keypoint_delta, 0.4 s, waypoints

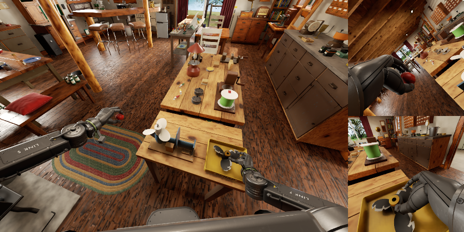R 327 611 258, -32 71 63, 89 0 45, 33, tips 13 8 105, 13 71 105, 5 36 62, -9 33 56, -18 33 50. L -281 443 395, 24 79 56, -31 61 -73, 25, tips 13 -20 104, 20 -57 105, 5 -57 105, -8 -36 47, -18 -35 43. Base. Camera 715, 0 74 67, 100 1 0

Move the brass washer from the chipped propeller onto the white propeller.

R482530528506499503493499497t500506500i500491500m500501499r500500499l501500499 L500500500504491511495509489t502483495i498509497m499507497r500501500l500500500 B500500500
